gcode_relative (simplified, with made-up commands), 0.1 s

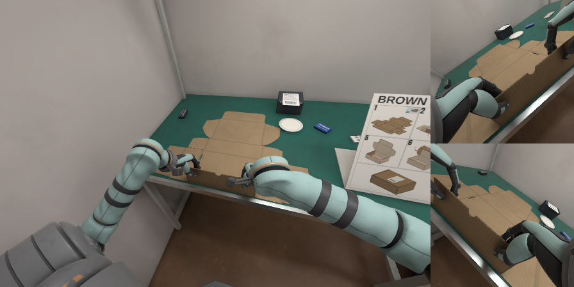R 436 175 839, -16 22 -96, 91 40 -7, 3, tips 13 35 102, 17 53 104, 3 47 106. L 384 338 843, -2 -27 -96, -98 -19 7, 5, tips 15 -42 100, 16 -62 105, 3 -59 105. Base. Head 34 35. Camera 168 51 1311, 56 45 -69, 54 -83 -11

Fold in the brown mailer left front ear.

T1 G91 G1 X-0.2 Y-0.5 Z0.2 A0.0 B0.0 C0.0 S0.0
T2 G91 G1 X0.2 Y0.3 Z0.3 A0.0 B0.0 C0.0 S7.7
T2 M100 (thumb) 0.0 1.2 0.1
T2 M100 (index) 0.0 -1.3 0.1
T2 M100 (middle) -0.2 -1.8 0.3
